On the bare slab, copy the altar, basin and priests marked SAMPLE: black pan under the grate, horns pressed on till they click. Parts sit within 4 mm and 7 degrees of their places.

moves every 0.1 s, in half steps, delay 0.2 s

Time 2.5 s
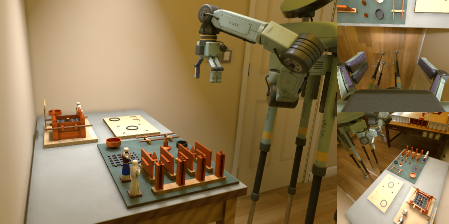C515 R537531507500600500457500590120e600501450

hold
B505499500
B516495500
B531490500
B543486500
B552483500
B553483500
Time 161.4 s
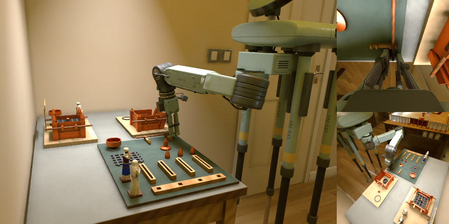C515 R506584505517598508459500591018e559529436

R497458506499492501500
R494432514496480501500
R489424529493462501512
R481438547489442502500
R477456557486428502500e462444535
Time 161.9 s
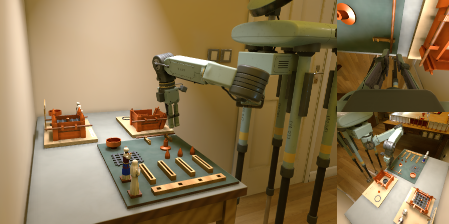C515 R505573507516598507449502586018e558523437

R477470560487422504500e453466535
R475480558488422505500e449486531
R477484557488422505500e445496532
R477486560491420505500e444504533
R475490558493422507500e444510533
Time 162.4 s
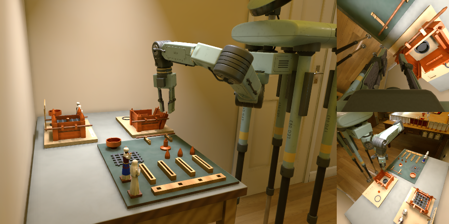C515 R499563523509600503406507534030e548511446

R478496556494426508500e451502535
R480504549495436507500e458504531
R484512536497450506500e468504524
R491520522498468504500e483502513
R497518511500484503500
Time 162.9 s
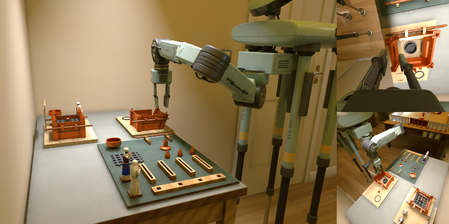C515 R493562537502600500405502469030e533511456

R498510504
hold
R500500500500500500500
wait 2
R500512500
R499524499
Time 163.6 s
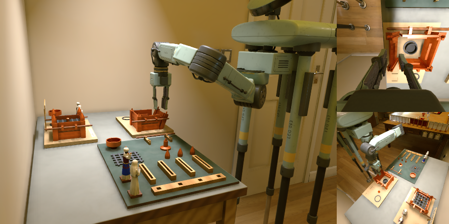C515 R492565539500600500409500459030e531512458

R499528499
R496524498
R494514497
R490504495
R487498495
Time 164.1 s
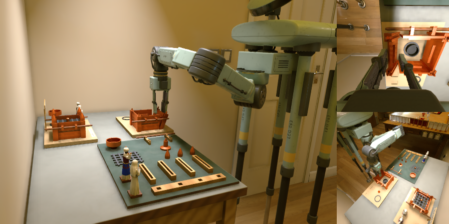C515 R491570539500600500409500459030e530514458

R487498495
R490498495
R490498495
R490500495
R492500497
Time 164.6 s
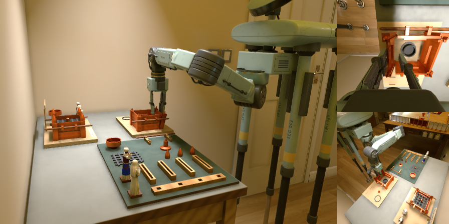C515 R489570538500600500409500459030e530514458

R493500495
R493500495
R492500497
R493500498
R496500498
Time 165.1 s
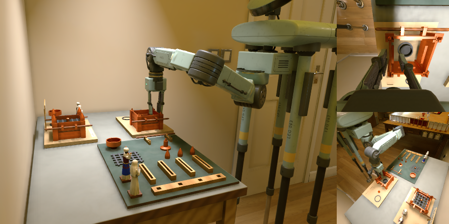C515 R486570537500600500409500459030e529515457

hold
hold
hold
R503496500
R504490502
R504476502
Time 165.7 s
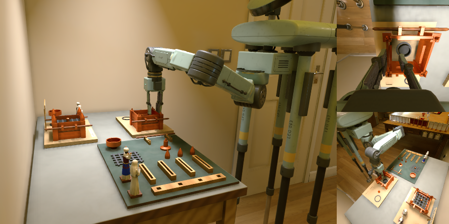C515 R485570536500600500409500459030e529515458

R503462503
R503446506500508500500
R507440510500522500540
R516466520500548500500
R527498532500572500500
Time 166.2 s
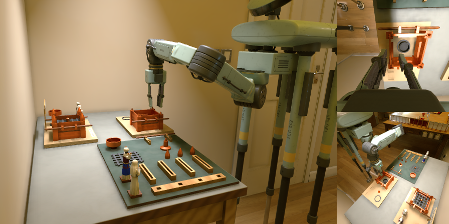C515 R486560537500600500407500463030e530511459

R530520538500584500500
R531526539500588500500
R531532539500588500500
R530542538500584500500
R528560536500580500500
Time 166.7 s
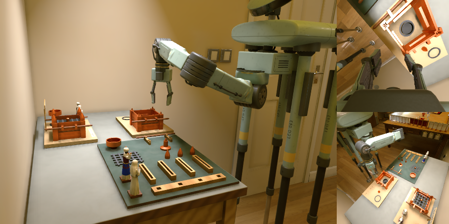C515 R494562546500600500405500532065e524517462

R526574531500570500500
R520584522500552497500
R514584515501532499500
R505568509500516500500
R501546501
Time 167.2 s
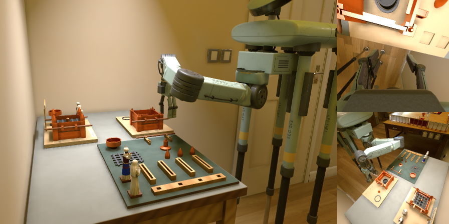C515 R500580554500600500442500581070e516530466

R496522498
R490508495
R487500495
R487498495
R485500492
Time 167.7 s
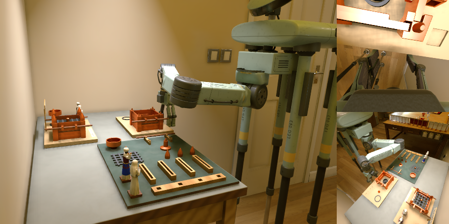C515 R499589555500600500445500584070e515536466

R476500489
R467500485
R465500483
R467500485500500503500
R468500486
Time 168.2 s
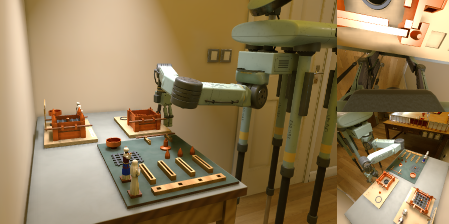C515 R495589553501600500446501584070e515536466

R467500485
R467500485
R467500485
R468500486
R472500488
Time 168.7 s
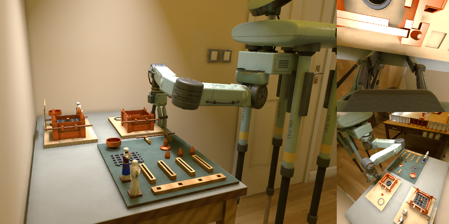C515 R489589550501600500447500585070e516537464

R479500489
R485500492
hold
hold
hold
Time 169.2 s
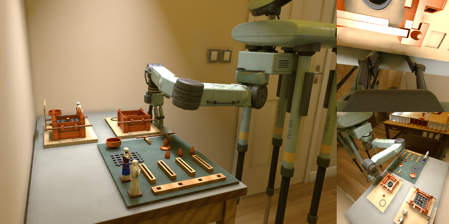C515 R485589548501600500447500585070e516537464

R497500497
R503500500e500502500
R511498503e499506501
R515494505e500498500
R510484505e498490504
R504470502
